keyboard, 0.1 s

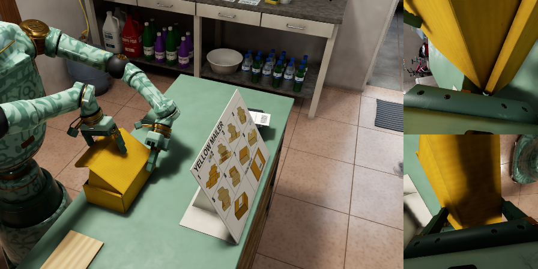R -304 822 885, 24 97 -9, -91 26 33, 110. L -170 894 867, -27 64 -72, 23 77 60, 0. Base. Camera 950, 1 65 76, 100 -1 0

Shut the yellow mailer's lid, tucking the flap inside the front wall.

R> d11 f3 s4 x1
